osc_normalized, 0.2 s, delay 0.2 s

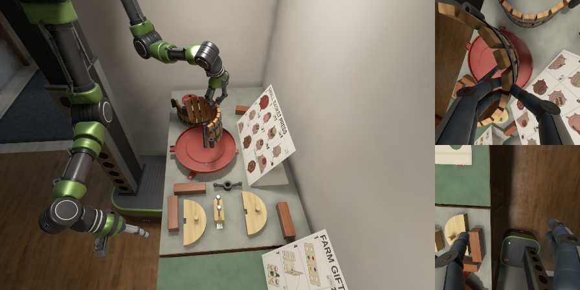R 213 -618 183, 7 -4 -100, -97 -25 -5, 126, tips 0 -75 146, 12 74 147, -12 74 147. L 490 -45 275, -11 -17 -98, 82 54 -19, 5, tips 0 11 144, 12 -12 146, -12 -12 147. Base. Camera 520 -830 950, -2 63 -78, 100 4 1

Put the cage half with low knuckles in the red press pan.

[0.000, 0.000, 0.000, 0.000, 0.000, 0.000, -1.00, 0.000, 0.000, 0.000, 0.000, 0.000, 0.000, 0.000, 0.000, 0.000, 0.140, -0.131, -0.150, 0.010, 0.076, -0.236, 1.00, 0.000, 0.000, 0.000, 0.000, 0.000, 0.000, 0.000, 0.000, 0.000, 0.000, 0.000, 0.000]
